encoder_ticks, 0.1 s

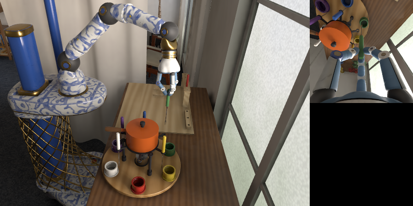R joints -6 38 -43 70 16 71 -24, 585 -227 348, 8 -22 -97, 98 -14 11, 8, tips 0 -14 146, 11 7 147, -8 4 145. Torso joints 577. Base. Camera 556 -1083 840, -3 84 -54, 100 7 5
1979,2475,1558,2845,2234,2850,1780,8,0,-14,146,11,7,147,-8,4,145,577,0,0,2048

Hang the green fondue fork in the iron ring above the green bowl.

2033,2493,1568,2824,2246,2845,1748,0,1,2,137,-6,-9,134,5,-3,137,577,0,0,2048
